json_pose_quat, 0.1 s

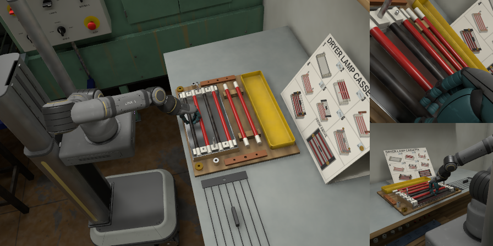R 415 -30 44, 0 0 -100, 99 11 0, 13, tips 13 26 104, 20 51 106, 5 51 106. Base. Camera 460 -816 1009, -6 63 -78, 99 -8 -13
{"arm": {"position": [0.415, -0.030, 0.044], "rotation": [0.000, 0.669, 0.743, 0.001], "gripper": 0.013, "thumb": [0.013, 0.026, 0.104], "index": [0.020, 0.051, 0.106], "middle": [0.005, 0.051, 0.106]}, "base": [0.000, 0.000, 0.000]}

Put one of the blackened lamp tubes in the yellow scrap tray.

{"arm": {"position": [0.414, -0.030, 0.052], "gripper": 0.000, "thumb": [0.014, 0.040, 0.100], "index": [0.019, 0.047, 0.104], "middle": [0.005, 0.045, 0.103]}}
